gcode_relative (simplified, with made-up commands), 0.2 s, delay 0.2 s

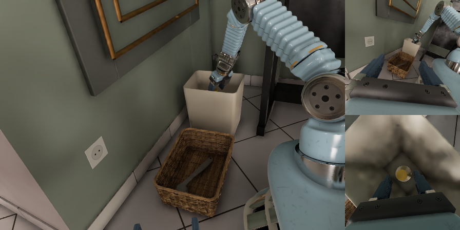R 331 -737 228, 26 -33 -91, -78 -63 0, 60. L 437 105 425, 11 -99 -13, -99 -12 6, 94. Camera 347 328 837, 17 -80 -57, -99 -11 -13

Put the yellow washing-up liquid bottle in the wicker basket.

T1 G91 G1 X1.9 Y-1.7 Z-5.4
